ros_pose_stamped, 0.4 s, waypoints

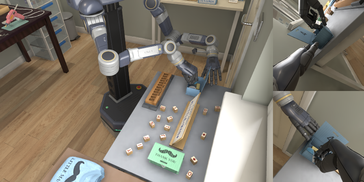R 548 44 43, 5 3 -100, 88 48 6, 0, tips 16 43 122, 23 54 124, 5 53 123, -10 43 56, -22 42 51. L 592 192 -20, 36 -16 -92, -47 82 -33, 29, tips 56 -104 74, 27 -143 97, 4 -153 102, -18 -144 98, -40 -123 86. Base. Camera 1028 -681 779, -58 44 -69, 64 76 -6
right_pose: {position: {x: 0.5475, y: 0.0439, z: 0.0429}, orientation: {x: 0.510, y: 0.860, z: 0.025, w: 0.015}}
right_gripper: {position: 0.0000}
right_thumb: {thumb_x: 0.0160, thumb_y: 0.0427, thumb_z: 0.1216}
right_index: {index_x: 0.0227, index_y: 0.0541, index_z: 0.1239}
right_middle: {middle_x: 0.0049, middle_y: 0.0531, middle_z: 0.1230}
right_ring: {ring_x: -0.0099, ring_y: 0.0430, ring_z: 0.0561}
right_little: {little_x: -0.0220, little_y: 0.0420, little_z: 0.0505}
left_pose: {position: {x: 0.5916, y: 0.1921, z: -0.0197}, orientation: {x: -0.270, y: 0.941, z: -0.130, w: 0.156}}
left_gripper: {position: 0.0293}
left_thumb: {thumb_x: 0.0557, thumb_y: -0.1039, thumb_z: 0.0744}
left_index: {index_x: 0.0274, index_y: -0.1430, index_z: 0.0975}
left_middle: {middle_x: 0.0043, middle_y: -0.1534, middle_z: 0.1016}
left_ring: {ring_x: -0.0176, ring_y: -0.1443, ring_z: 0.0978}
left_little: {little_x: -0.0403, little_y: -0.1227, little_z: 0.0855}
base: {forward: 0.0000, left: 0.0000, turn_left: 0.000}

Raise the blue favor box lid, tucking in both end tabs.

right_pose: {position: {x: 0.5486, y: 0.0431, z: 0.0353}, orientation: {x: 0.512, y: 0.859, z: 0.021, w: 0.014}}
right_thumb: {thumb_x: 0.0191, thumb_y: 0.0668, thumb_z: 0.1096}
right_index: {index_x: 0.0214, index_y: 0.0452, index_z: 0.1195}
right_middle: {middle_x: 0.0054, middle_y: 0.0394, middle_z: 0.1150}
right_ring: {ring_x: -0.0101, ring_y: 0.0428, ring_z: 0.0560}
right_little: {little_x: -0.0216, little_y: 0.0421, little_z: 0.0504}
left_pose: {position: {x: 0.5885, y: 0.1842, z: -0.0207}, orientation: {x: -0.255, y: 0.949, z: -0.138, w: 0.124}}
left_gripper: {position: 0.0292}
left_thumb: {thumb_x: 0.0557, thumb_y: -0.1039, thumb_z: 0.0739}
left_index: {index_x: 0.0284, index_y: -0.1439, index_z: 0.0964}
left_middle: {middle_x: 0.0044, middle_y: -0.1535, middle_z: 0.1016}
left_ring: {ring_x: -0.0177, ring_y: -0.1444, ring_z: 0.0976}
left_little: {little_x: -0.0401, little_y: -0.1220, little_z: 0.0860}
base: {forward: 0.0000, left: -0.0001, turn_left: 0.000}
